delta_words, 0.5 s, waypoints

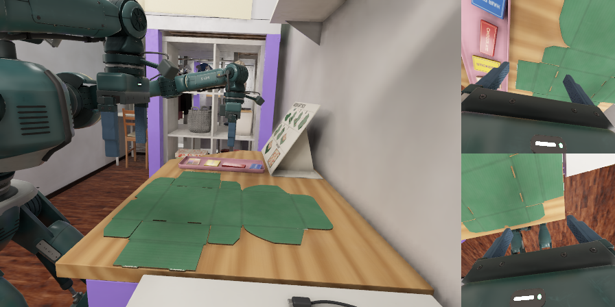R -186 97 464, 0 100 0, -4 0 -100, 110. L 11 145 823, -2 100 -3, -4 -3 -100, 110. Base. Camera 285, 1 23 97, 100 -5 0

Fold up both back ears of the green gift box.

R right 63 down 30 near 15 tipaway 1 close 50 L left 1 down 26 near 1 tipaway 0 close 51 B500500500
